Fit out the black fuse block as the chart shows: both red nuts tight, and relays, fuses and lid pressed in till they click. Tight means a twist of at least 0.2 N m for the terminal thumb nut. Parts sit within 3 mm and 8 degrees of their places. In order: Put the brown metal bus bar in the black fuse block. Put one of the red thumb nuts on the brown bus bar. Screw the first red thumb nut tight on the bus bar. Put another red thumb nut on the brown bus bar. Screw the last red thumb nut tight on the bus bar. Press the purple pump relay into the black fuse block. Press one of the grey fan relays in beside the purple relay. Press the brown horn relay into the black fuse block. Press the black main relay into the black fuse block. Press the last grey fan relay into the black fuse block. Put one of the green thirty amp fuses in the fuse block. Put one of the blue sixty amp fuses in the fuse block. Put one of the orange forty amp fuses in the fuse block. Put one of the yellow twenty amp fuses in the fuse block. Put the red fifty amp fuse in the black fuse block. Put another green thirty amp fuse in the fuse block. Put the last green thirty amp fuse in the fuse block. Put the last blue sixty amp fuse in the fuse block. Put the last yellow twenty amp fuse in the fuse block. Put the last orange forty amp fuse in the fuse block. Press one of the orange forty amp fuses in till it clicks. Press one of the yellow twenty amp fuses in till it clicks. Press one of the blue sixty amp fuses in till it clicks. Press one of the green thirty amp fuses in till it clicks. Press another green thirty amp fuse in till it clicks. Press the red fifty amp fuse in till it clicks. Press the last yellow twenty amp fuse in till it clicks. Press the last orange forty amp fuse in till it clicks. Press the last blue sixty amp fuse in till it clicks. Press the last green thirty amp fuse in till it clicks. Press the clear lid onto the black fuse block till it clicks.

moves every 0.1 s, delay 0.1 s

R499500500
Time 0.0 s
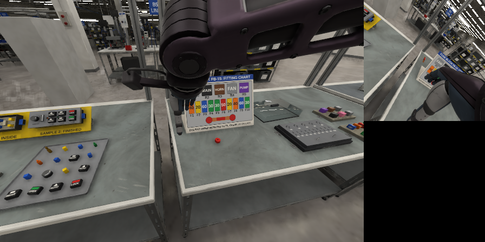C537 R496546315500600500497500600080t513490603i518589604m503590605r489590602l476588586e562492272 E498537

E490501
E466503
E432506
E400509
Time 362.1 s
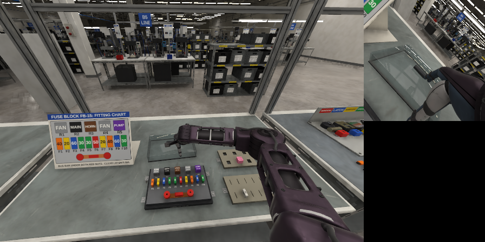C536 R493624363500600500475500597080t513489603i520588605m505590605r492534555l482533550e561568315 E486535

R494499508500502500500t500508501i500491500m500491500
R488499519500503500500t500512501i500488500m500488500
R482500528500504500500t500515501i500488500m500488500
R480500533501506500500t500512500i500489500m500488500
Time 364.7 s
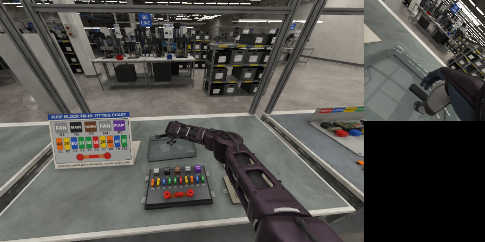C536 R481635385500600500487499599034t512516604i520562605m505563605r492534556l482533551e535575318 E486535

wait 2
Rt500505500i500496500m500496500
hold
Rm500496500
Rt500504500i500497500m500496500
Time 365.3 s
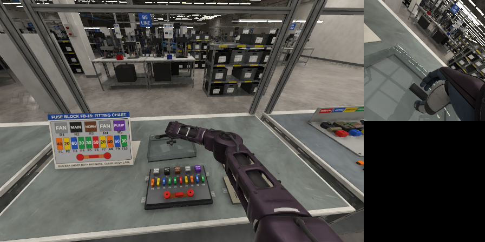C536 R481635385500600501487499599027t512520604i520559605m505559605r492534556l482533551e535575318 E486535

Rt500504500i500497500m500496500
Ri500497500m500496500
Rt500504500i500497500m500496500
Ri500497500m500496500
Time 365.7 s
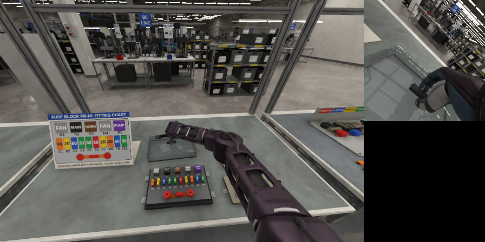C536 R481635385500600501487499599019t512524604i520556605m505555605r492534556l482533551e535575318 E486535

Rt500503500i500497500m500496500
Rt500504500i500497500m500495500
Rt500504500i500497500m500501500
Rt500502500i500497500
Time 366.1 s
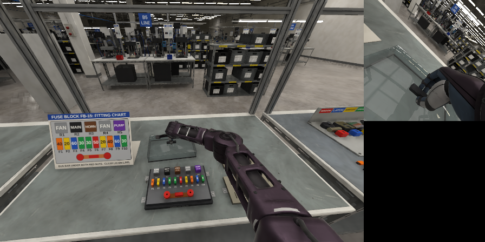C536 R481635385500600501487499599012t512527604i520552605m505551606r492534556l482533551e535575318 E486535

Rt500503499i499500500m500497499
Rt501510497i499496499m500492498r500500498l500500498
Rt502518493i499492497m499489496l501500498
Rt502520492i499491496m499489495r500500497
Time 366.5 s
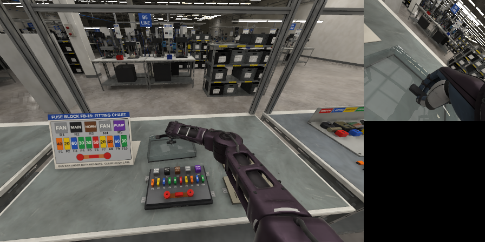C536 R481635385500600501487499599010t513528604i519551605m505551605r492534555l482533549e535575318 E486535

R499494498t502520492i499491497l501500498
R499485498r500500498
R500472498r500500498l500500498
R501459495r500500498l500500498
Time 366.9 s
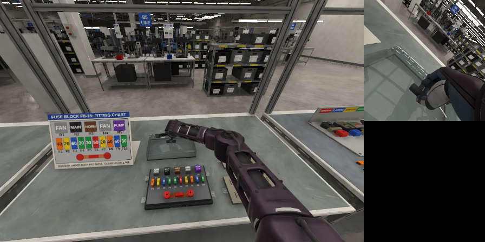C536 R481629385500600501487499599009t513529604i520551605m505550605r492534552l483533547e537572318 E486535

R502460483500501500500
R505469467r500500498l500500498e527482501
R508482456499501499500e530489498
R509492450499501500500e530489496
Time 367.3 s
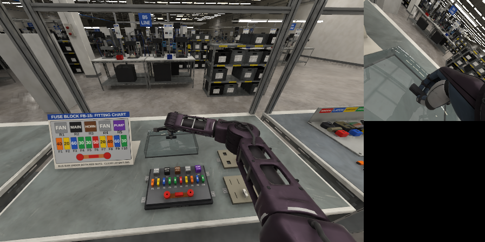C536 R484616373500600501488499599009t513529604i520551605m505550605r492534550l482533545e547565319 E486535

R509497448500501500500r500501498l500501499e523481497
R509499447500502500500e518473498
R508500446
R509500446
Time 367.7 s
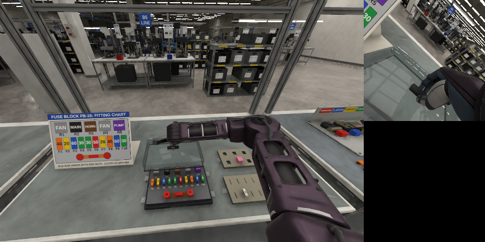C536 R487616351500600501490499600009t513529604i520551605m505550605r492535548l482534544e556557317 E486535

R509499447499501500500r499501499l500501499
R509499448499502500500e489450499
R508502453e481445500
R507506464e486471500
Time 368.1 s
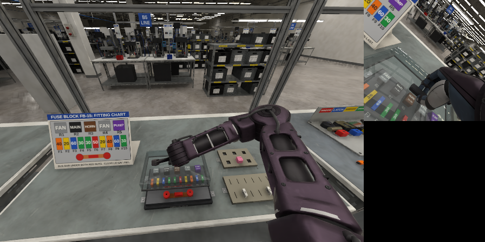C536 R491616330499600502492498600009t513529604i520551605m505550605r491535548l482535543e555544317 E486535

R504509476e490492501
R503505490
hold
hold
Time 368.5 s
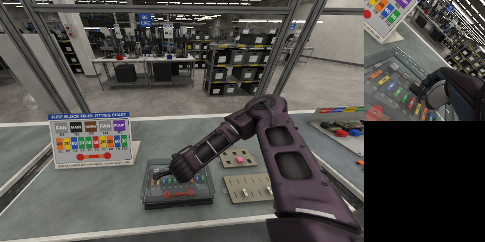C536 R493619324499600501492499600009t513529604i520551605m505550605r491535548l482535543e552543317 E486535

hold
hold
R499507499499499500500e495499500
R499515501499498500500e493500501
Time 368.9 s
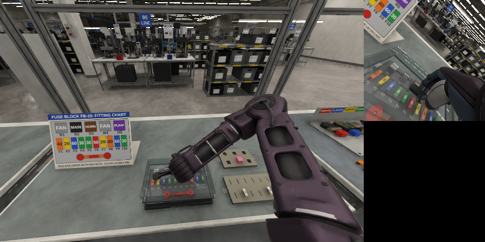C536 R493620325500600500492500600009t513529604i520551605m505550605r491535548l482535543e552542317 E486535

R499516501499498500500e495503502
R500514499e498507502
R500511498
R499508498
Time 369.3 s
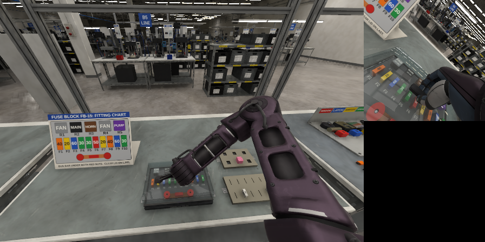C536 R493627325500600499490501599009t513529604i520551605m505550605r491535548l482535543e550545318 E486535

R499505499
R499505499t501519492m500489495r500501499
hold
hold
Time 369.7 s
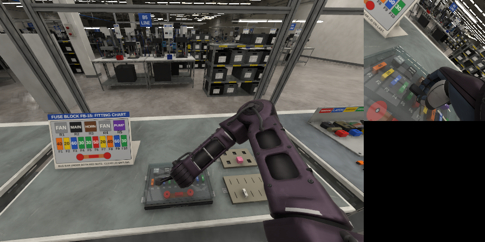C536 R493629325500600499490501600009t513529604i520551605m506550605r491536547l482535543e549547318 E486535

R499499498
hold
hold
hold
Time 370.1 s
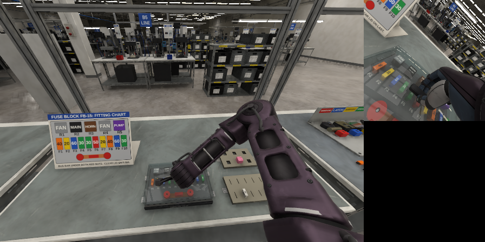C536 R493629325500600499490501600009t513529604i520551605m506550605r491536547l482535543e549547318 E486535

R499503499
R499508499
R499511498
R499514498
hold
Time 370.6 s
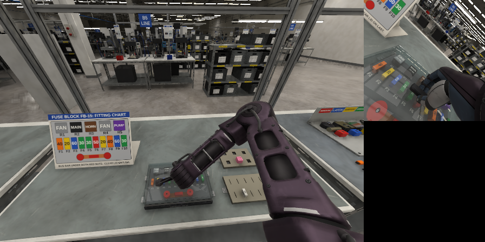C535 R492630326499600500490500600008t512529604i520550605m506550604r491536547l482535543e549549320 E486535

R499512498
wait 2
R499507498
R499502498
R499498498e498495499
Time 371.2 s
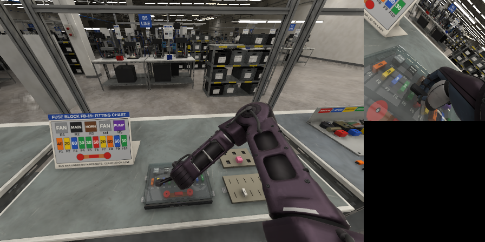C535 R493630326499600500490500600008t512529603i520550605m506550604r491536547l482535543e549549319 E486535

R499496498
R499496498
hold
hold
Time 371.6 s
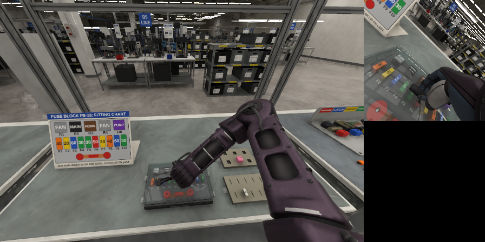C536 R493629325500600499490501600009t512529604i520551605m506550605r491536547l482535543e549547318 E486535

R499498498t501510497i499496499m499494498
Rt499500500i500499500m500499500
Rt500498500i500502500m500502500
R499497498t500496500i500504500m500504500
R499489498t500490500i500511500m500511499r500500501l500500501
R499480497t500478501i500523500m500523499r500497503l501498502
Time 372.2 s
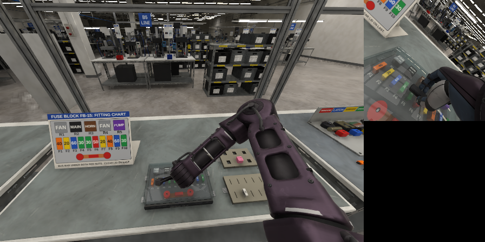C536 R493627325499600499490501599019t512524604i520556605m506555606r491536547l482535543e550545318 E486535

R500471488t500479501i500520500r500499504l500498504e502477495
R501466478r500498504l500499503e495463493
R501469476r500501504l500500502e487457490
R501477479m499501500r500499504l501500501e488465490
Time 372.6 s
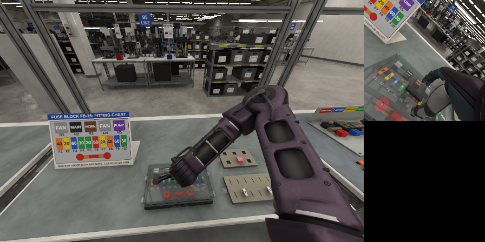C535 R493615318499600499490501599059t512504605i520575605m506576605r491534552l481533547e548532315 E486535

R500487487l501500501
Rr500500502l500500501
Rr500500501l500500501
Rl500500501
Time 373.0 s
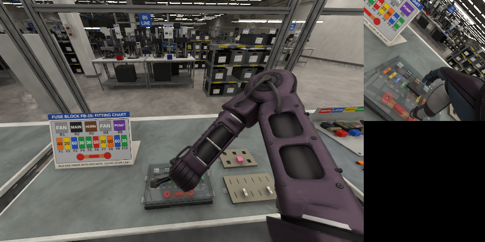C536 R494611315499600499490501599060t512503605i520576605m505576605r492534555l482533548e546527314 E486535

Rl500500501
Rl500500501
Rl500500501
R498500499l501500501
hold
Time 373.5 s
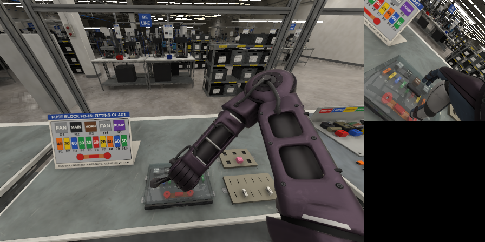C535 R494611315500600499490501599060t512503605i520576605m505576605r492534555l482533549e546527314 E486535

hold
hold
hold
hold
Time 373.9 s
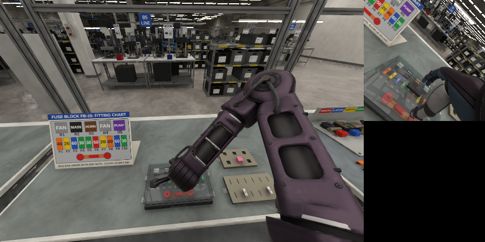C535 R493611315500600499490501599060t512503605i520576605m505576605r492534555l482533550e546527314 E486535

hold
hold
hold
hold
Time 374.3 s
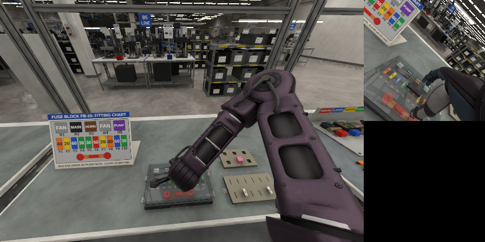C535 R493611315500600499490501599060t512503605i520576605m505576605r492534555l482533550e546527314 E486535

hold
